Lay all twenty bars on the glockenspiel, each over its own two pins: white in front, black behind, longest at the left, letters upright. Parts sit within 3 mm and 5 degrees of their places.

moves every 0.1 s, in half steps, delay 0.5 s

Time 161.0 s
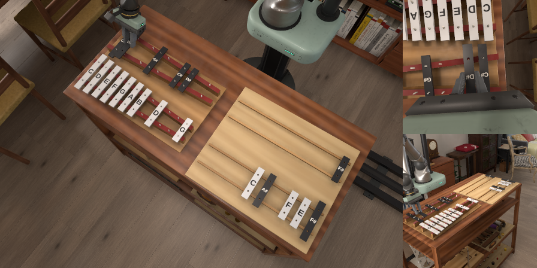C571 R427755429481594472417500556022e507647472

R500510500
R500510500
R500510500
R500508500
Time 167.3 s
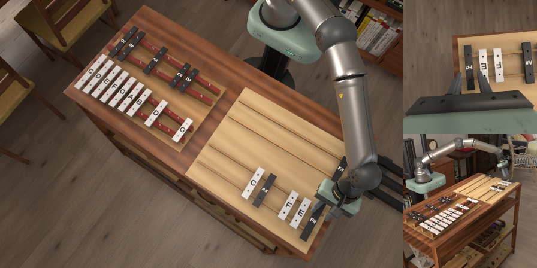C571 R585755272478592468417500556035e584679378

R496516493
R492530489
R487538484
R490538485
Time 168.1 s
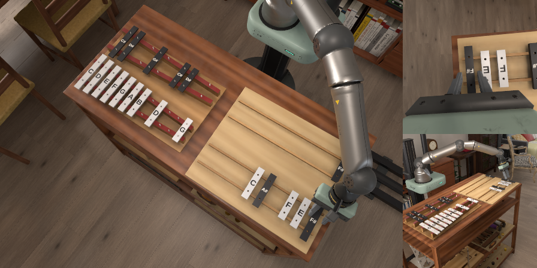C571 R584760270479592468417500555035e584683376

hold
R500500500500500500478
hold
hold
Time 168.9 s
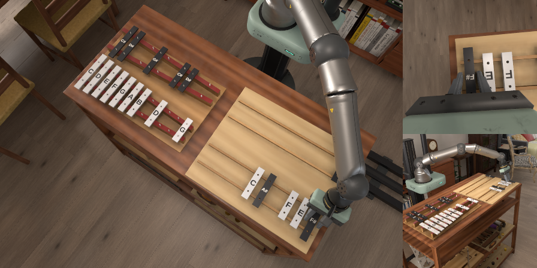C571 R582766268479592468417500555022e583690374

R498478501
R496456505
R489442510
R473434530
R454442551
R439462566
R431486575e461412550
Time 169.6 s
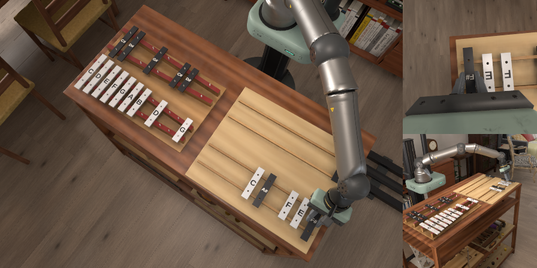C571 R582764268479592468417500555022e583689374

R426496579e461424550
R426498579e465434550
R428500578e467442549
R428500578e467448549
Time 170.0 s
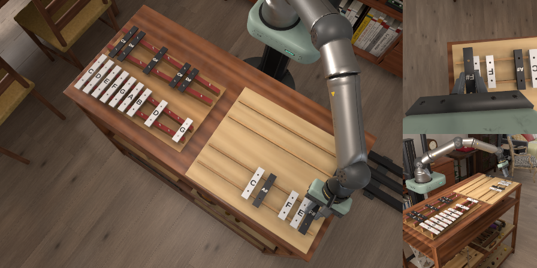C571 R576751274479592467417500555022e580673380

R429500580e469454548
R428500578e469458548
R428498578501502502500e469462548
R428500578
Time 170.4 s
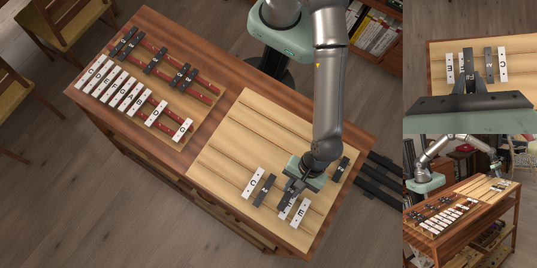C571 R560749291479592467417500555022e572656391

R428500578
R427500576
R428498578
R426498579
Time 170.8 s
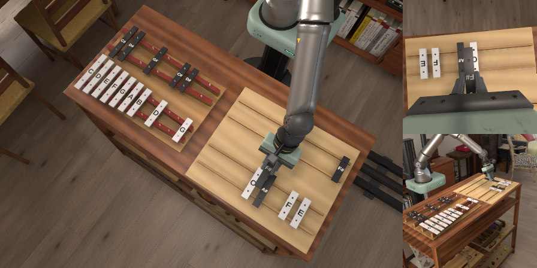C571 R544749308479592467417500555022e565645402

R426500579
R428500578
R428500578
R428500578
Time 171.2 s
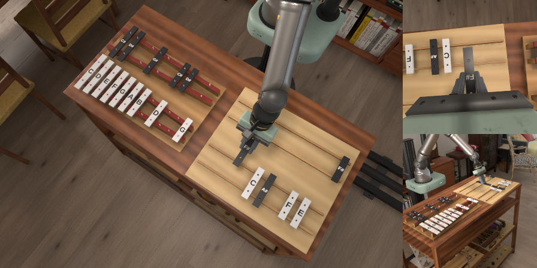C571 R528749326478592467417500556022e558638413

R428500578
R428498578
R426500579
R426500579
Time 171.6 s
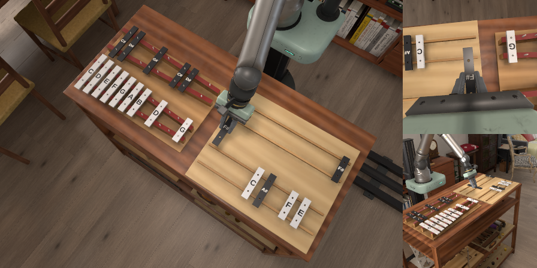C571 R512749343478592468417500556022e550633423

R427500576
R428500578
R428500578
R428500578500502500500
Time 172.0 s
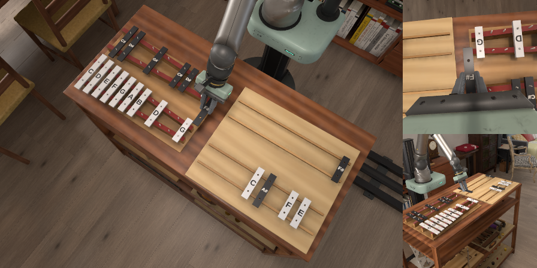C571 R496749361478592468417500556022e543631434

R428500578
R428500578
R426500579
R427500576
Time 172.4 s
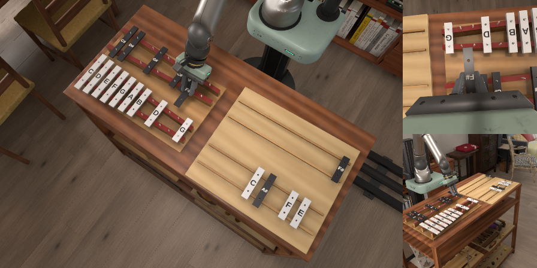C571 R480749378478592468417500556022e535631446

R429502576
R432506574
R444510561
R460514544
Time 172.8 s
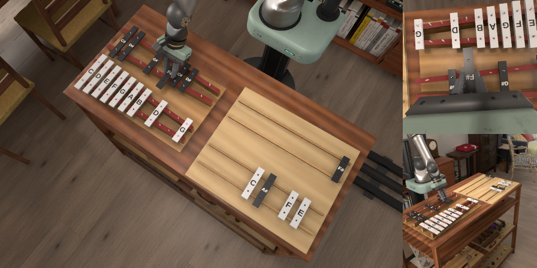C571 R465749395478592468417500556022e527633457

R476516524
R489516513
R497510504
R500508500
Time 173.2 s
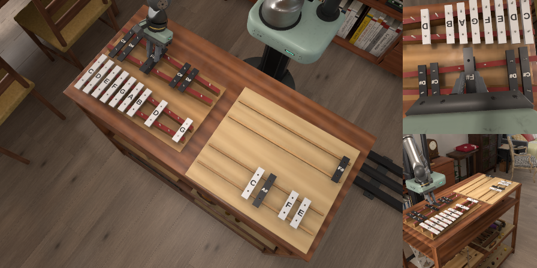C571 R449750412478592468417500556022e520637468

hold
R500502500
hold
hold
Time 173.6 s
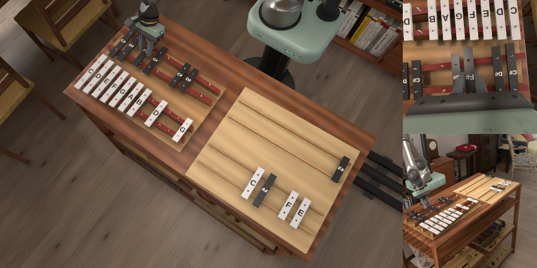C571 R443753419478592468417500556022e515640472

R500502500
R502506499499498498500
R502508499
R500508500
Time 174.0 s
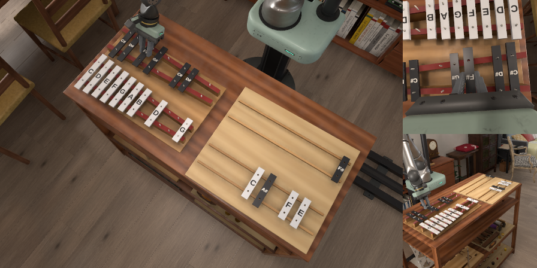C571 R443754419478592468418500557022e515640471

R500508500502500499500
R500510500
R500510500
R501510502
R500510500
